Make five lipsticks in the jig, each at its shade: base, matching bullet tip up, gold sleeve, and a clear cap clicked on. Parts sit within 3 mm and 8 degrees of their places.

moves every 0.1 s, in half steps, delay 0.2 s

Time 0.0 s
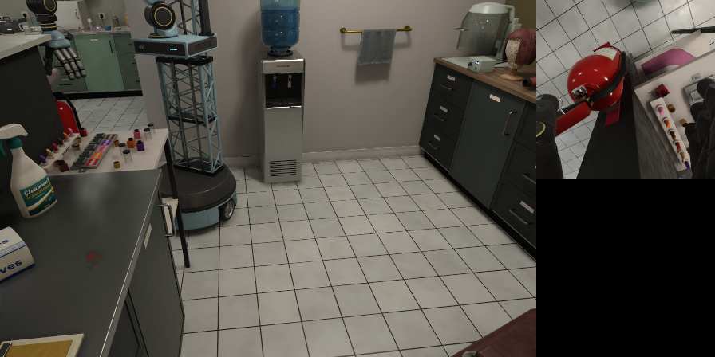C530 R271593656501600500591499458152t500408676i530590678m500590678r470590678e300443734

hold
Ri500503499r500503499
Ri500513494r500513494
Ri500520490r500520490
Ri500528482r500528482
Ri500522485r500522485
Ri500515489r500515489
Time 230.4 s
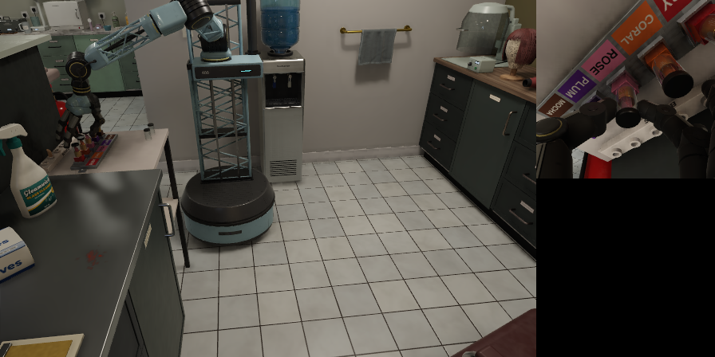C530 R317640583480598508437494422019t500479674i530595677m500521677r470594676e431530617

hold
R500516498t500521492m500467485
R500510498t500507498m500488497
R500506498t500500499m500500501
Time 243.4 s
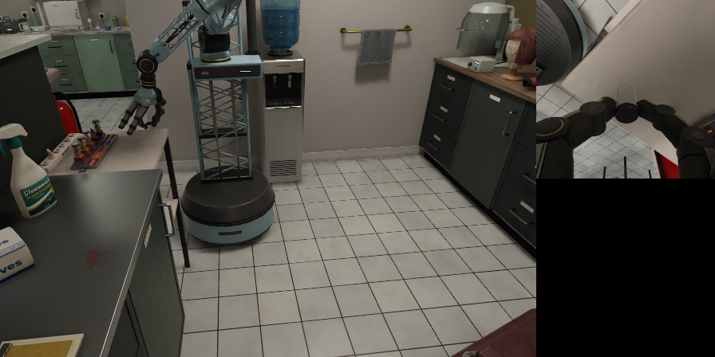C530 R365643627481598509437495422019t500478675i530615665m500521677r470615665e468505636

R418456455i500492505r500492505e450508478
R415458451i500493504r500493504e446512477
R415460451i500493504r500493504e442514477
R413464451e440518475
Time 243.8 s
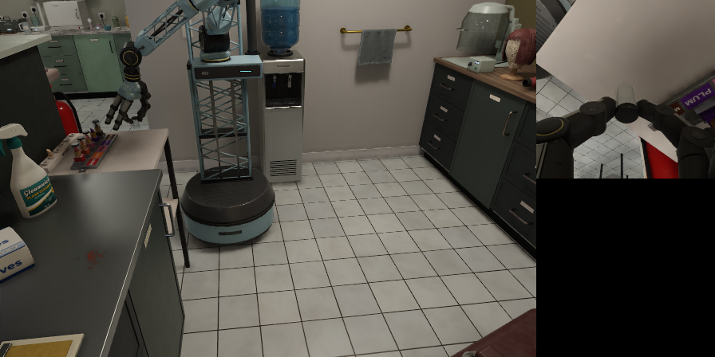C530 R352635619482598510437496422019t500478675i530607670m500521678r470607670e461506633

R413468449i500495503r500495502e436520476
R413472449e434522476
R416478453i500497501r500497501e434524478
R426488458i500499500r500496502e440524481
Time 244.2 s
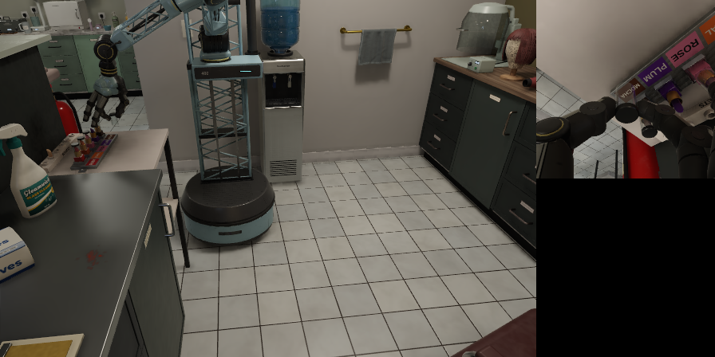C530 R334627609482598510437496422019t500478675i530600674m500521678r470600674e448510628

R441496467e449522487
R464506479i500497501e467518491
R481510490e483512493
R495508494e496504498
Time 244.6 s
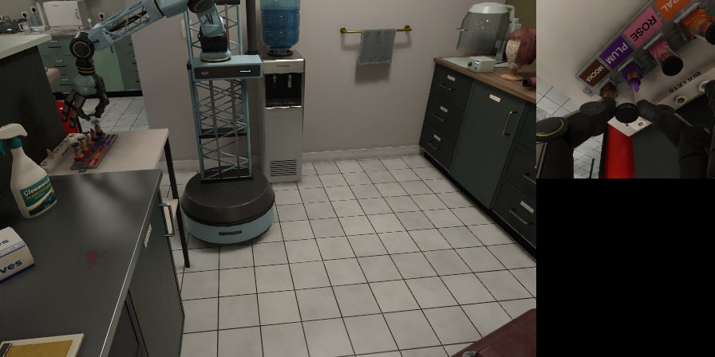C530 R318624600482598510437497422019t500478675i530598675m500521678r470596676e434516623

hold
hold
hold
hold
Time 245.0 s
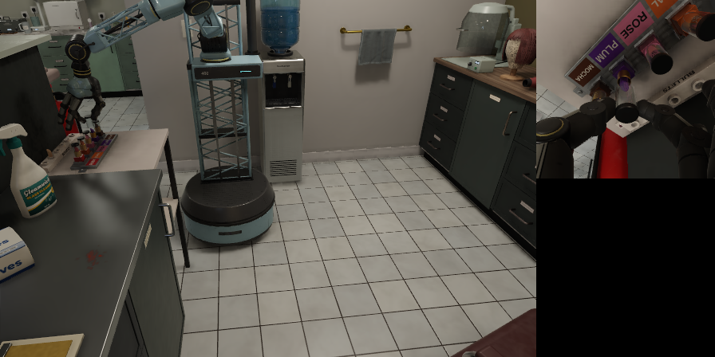C530 R316626598482598510437496422019t500478675i530595676m500521678r470595677e432517623

hold
R500506500
R500512500498500502500
R500518500
R502520502
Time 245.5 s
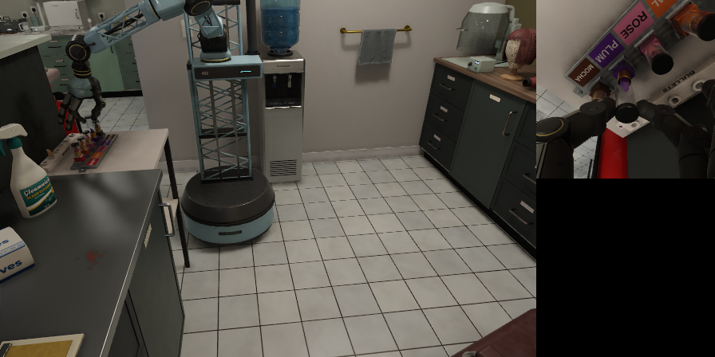C530 R315627598481598509437495422019t500478675i530595676m500521678r470595677e432517622

R500518500
R500512500
R500508500
R502506500
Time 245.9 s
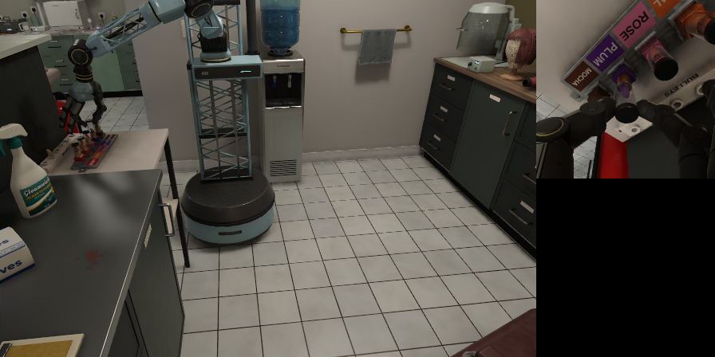C530 R315631598481598509437495422019t500478675i530595676m500521678r470595677e432519622

R500506500
R500508500
R500512500
R500516500
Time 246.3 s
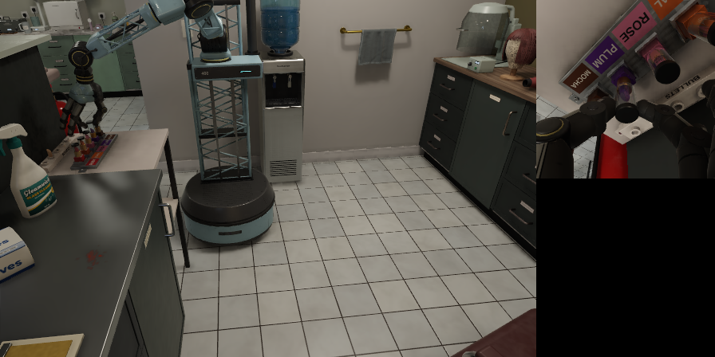C530 R316632598481598509437494422019t500478675i530595676m500521678r470595677e432520621

R500518500
R500518500
R500518500
R500518500
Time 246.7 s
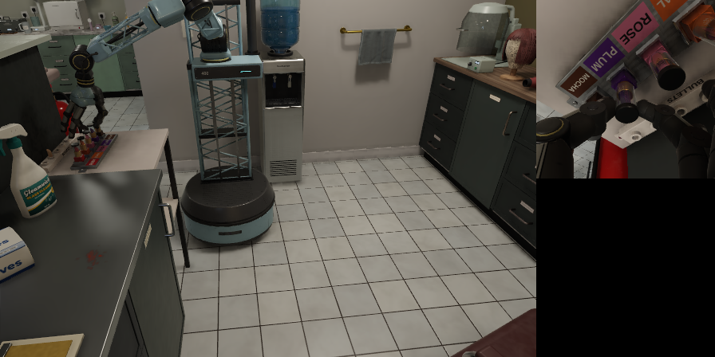C530 R316636598481598509437495422019t500478675i530595676m500521678r470595677e432522620

R500518500
R500524500
R502530498t500523490m500465483
R502536498t500523490m500463482
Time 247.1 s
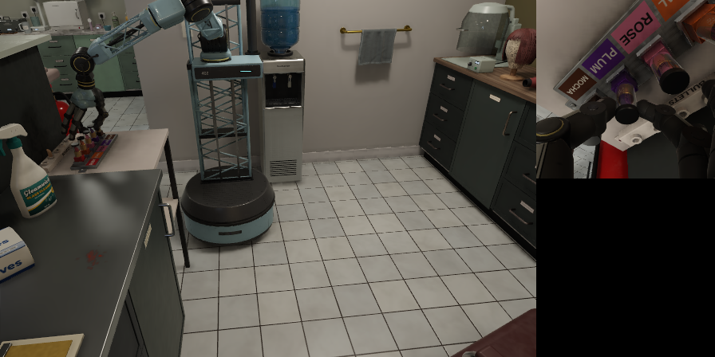C530 R315637598480598508437494422019t500479675i530595676m500521677r470595677e431523620

R502540498t500524489m500462481e489516493
R500538498t500526489m500460480e490512495
R500532498t500527488m500459479
R502528498t500528487m500458478
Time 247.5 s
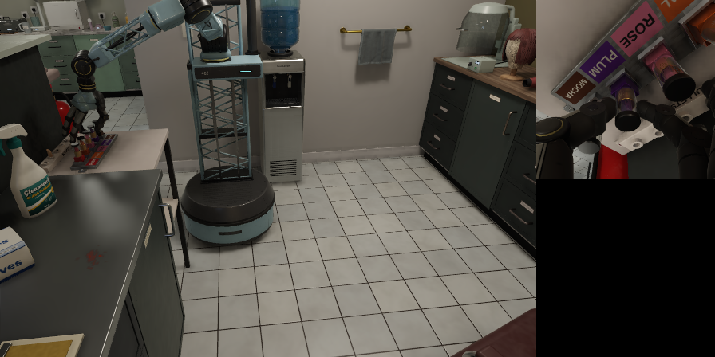C530 R315640598480598509437494422019t500479675i530595676m500521677r470595677e431524619

hold
hold
R500518498t500515495m500477492
R500510498t500499500m500499500
R500506498m500499500
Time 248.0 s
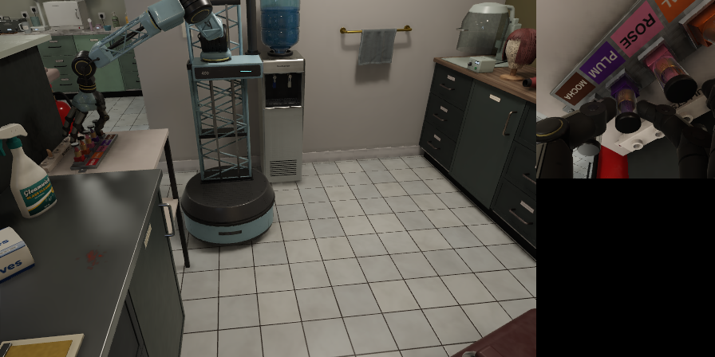C530 R316640599480598508437494422019t500479674i530595676m500521676r470595677e431524619

R502502500m500501500
R500500500t500500499
R500496500t500499500
R500496498t500495500i500502499m500504500r500502499
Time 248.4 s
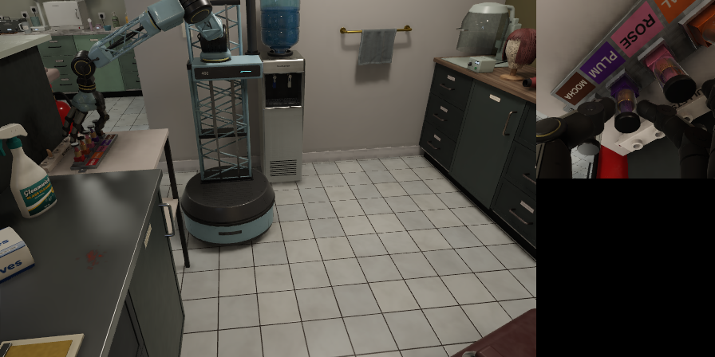C530 R316640598481598509437494422023t500477675i530595676m500523677r470595677e431524619

R502492500t500490501i500515492m500508500r500516491
R502482500t500490501i500520489m500509501r500520488
R500470500t500494501i500522486m500505501r500520487
R500460500i500516489r500515490
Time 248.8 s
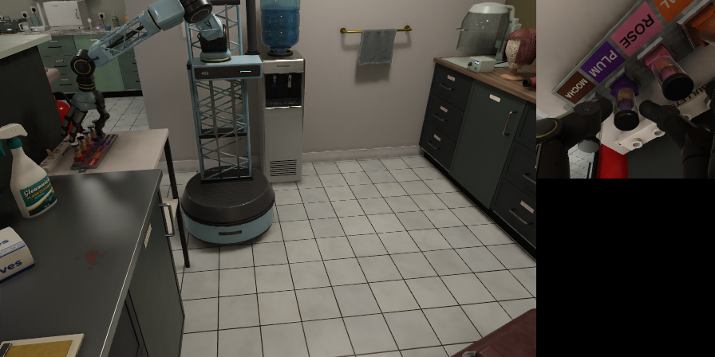C530 R316639598481598509437494422034t500471675i530602673m500528677r470602673e431524620

R502452504t500497500i500511491m500502500r500510492
R509444513500500498500t500494500m500505500r500508494e508460519
R518440524497500494500t500491500m500509500
R525436536495500492500i500502498r500505496
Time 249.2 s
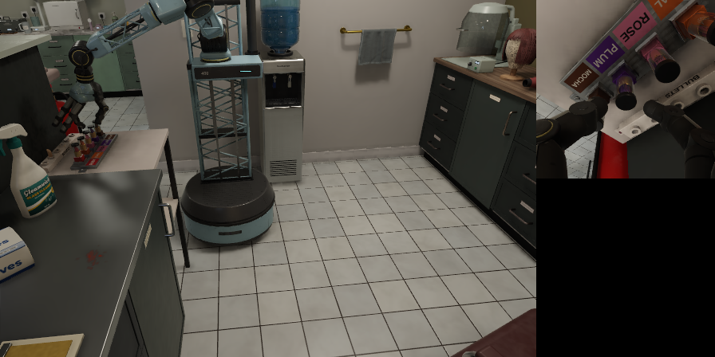C530 R317628599481598508437495422044t500465676i530623659m500533678r470621661e433517623

R532434539493500493500r500503497
R531442537495500492500
R523456532497500492500
R516476521497500494500r500503497
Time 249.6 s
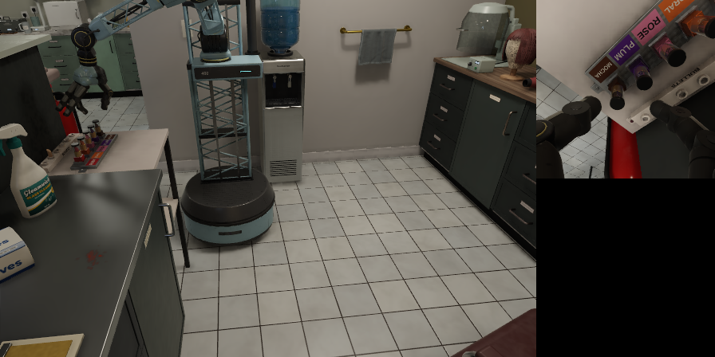C530 R323615607486599504437494422058t500458676i530624657m500540678r470623659e437504630

R509488513
R505496508
hold
R500500498
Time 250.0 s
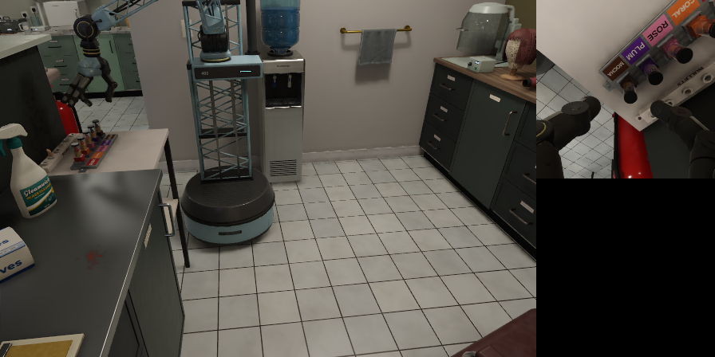C530 R325611610488599502437494422059t500458676i530625657m500540678r470622660e438500633

hold
hold
hold
hold
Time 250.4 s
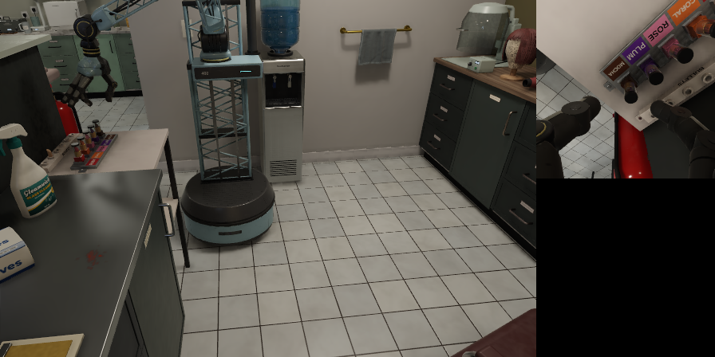C530 R325611610488599503437495422059t500458676i530625657m500540678r470622660e438500633

hold
hold
hold
hold
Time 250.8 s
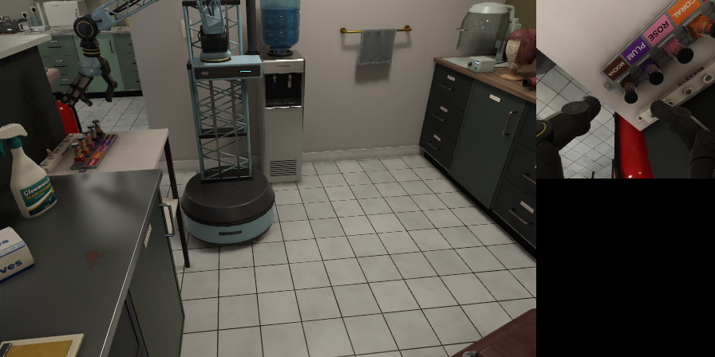C530 R325611610488599503437495422059t500458676i530625657m500540678r470622660e438500633

hold
hold
hold
hold
